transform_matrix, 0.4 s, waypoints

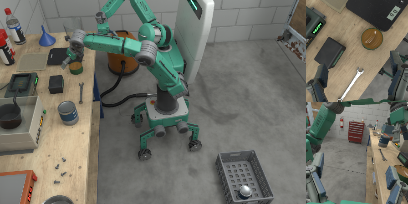R 397 -71 1029, -5 100 -9, 99 4 -9, 116. L 600 127 1042, 33 -36 -87, -74 -67 0, 116. Base. Camera 400 1373 1998, -14 -66 -74, -98 20 0
right matrix: 0.091 0.995 -0.049 0.397 0.089 0.040 0.995 -0.071 0.992 -0.095 -0.085 1.029; gripper: 0.116
left matrix: 0.585 -0.741 0.330 0.600 -0.645 -0.672 -0.363 0.127 0.491 0.000 -0.871 1.042; gripper: 0.116
base: 0.000 0.000 0.000

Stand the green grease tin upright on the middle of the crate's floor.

right matrix: 0.091 0.995 -0.049 0.397 0.094 0.040 0.995 -0.069 0.991 -0.095 -0.090 1.029
left matrix: 0.584 -0.741 0.331 0.600 -0.644 -0.672 -0.366 0.128 0.493 0.001 -0.870 1.042
base: -0.008 -0.017 -0.066
